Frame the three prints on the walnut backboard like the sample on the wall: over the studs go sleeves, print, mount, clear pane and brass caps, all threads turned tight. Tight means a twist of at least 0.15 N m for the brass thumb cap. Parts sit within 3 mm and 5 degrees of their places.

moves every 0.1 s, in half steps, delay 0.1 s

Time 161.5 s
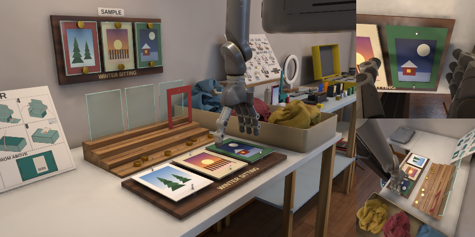C515 R547583499500600500572500569151t500412676i530585678m500586678r470586678e551416485

hold
hold
R495492508504500504500t500505500i500496500m500496500r500496500
R487484517511500511500t500504501i500499500m500499500r500499500
R478472528521500520500t500506502i500498501m500497501r500498501
R469462540526500526500t500500501i500501500m500499500r500500499
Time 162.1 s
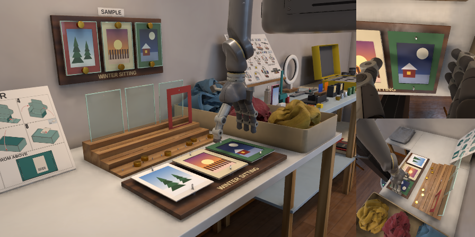C515 R543579503492599508572500569145t500416677i530584679m500584678r470584678e558413485

R465456546532500530500t500503501i500498501m500498501r500498501
R462454551536500535500t500505501i500496501m500497501r500496501e606494504
R460454551535500537500t500500499i500499500m500499500r500499500e608510506
R458456551535500537500i500502499m500500499e606524508
R458460553536500535500t500501500i500501500m500499500r500499500e600542509
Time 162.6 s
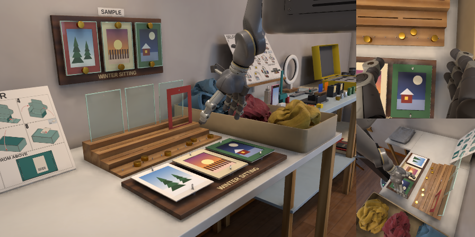C515 R532567517463585538572500569140t500418677i530582679m500581679r470581679e583412486

R458464553536498535500t500499499i500502499m500502499r500501499e591556511
R458470553535498537500t500503500i500499500m500499500r500499500
R458476553537500537500t500499500i500501500m500501500r500501500
R460490553537500537500t500498500i500499500
R458504553536500535500t500497499i500499499e549630514
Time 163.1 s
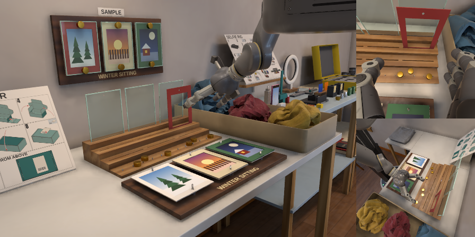C515 R520558533440552561571500570141t500418677i530583679m500582679r470582678e604433490

R458520553536500535500t500499499e517636515
R458532551536500535500
R461540543532500530500e479642507
R467540536528502526500e470624500
R472532524521500520500
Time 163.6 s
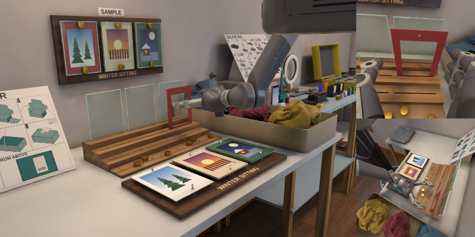C515 R508565546430513571571500570142t500417676i530581678m500582679r470582679e602469492

R483522513511500513500
R494510506
hold
hold
hold
R498500504
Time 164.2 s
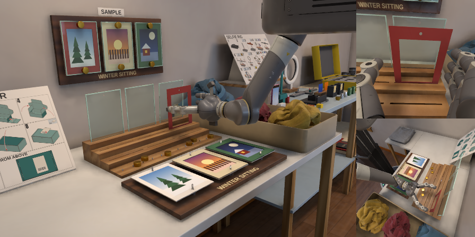C515 R506568548430506571571500570142t500417676i530582678m500582679r470582679e601477491

R493502508
R487502513502500500500
R485502517
R485502517
R487502517500502500500
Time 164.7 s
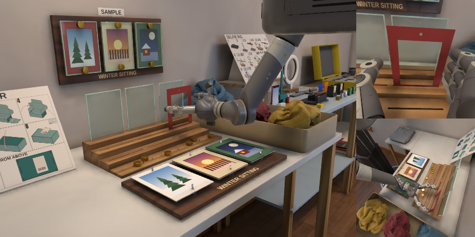C515 R503568552430505571571500570142t500417676i530582678m500582679r470582679e598478491

R489500515
R491500513
R493500512
R497500510
R497500508m500499499r500499499
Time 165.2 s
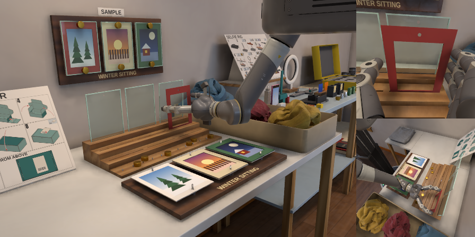C515 R501569555431505572572500570142t500417676i530582678m500582679r470582679e595479492

R498500504
hold
R500500500
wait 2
Rt500504500i500495500m500495500r500495500
Rt500505500i500494500m500494500r500494500
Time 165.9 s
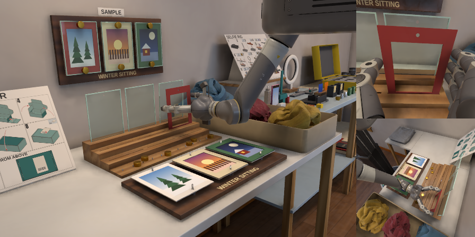C515 R500569556430505572572500570141t500417676i530582678m500581678r470581678e595479492

hold
Rt500502501i500500501m500499501r500499501
Rt500506502i500499501m500498501r500498501
Rt500509503i500497502m500496502r500496502
R500498500i500496501
R500496500t500509502i500495501m500494501r500494501
R500490500
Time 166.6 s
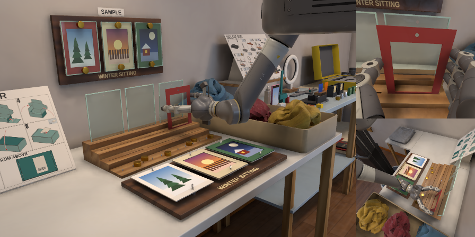C515 R500569556430505572572500570136t500419676i530578678m500578678r470578678e595479492

R500476500
R500464500r500495501
R504454496498500498500
R511450489494500496500
R524458470487500489500
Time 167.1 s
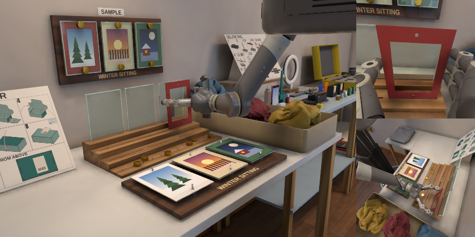C515 R501560556431507572572500569136t500418676i530578678m500577678r470577678e599468493

R536472450479498480500
R527490432478498476500e502404500
R508508418476500476500e484424501
R491520409474500476500e466436504
R483524405474500474500
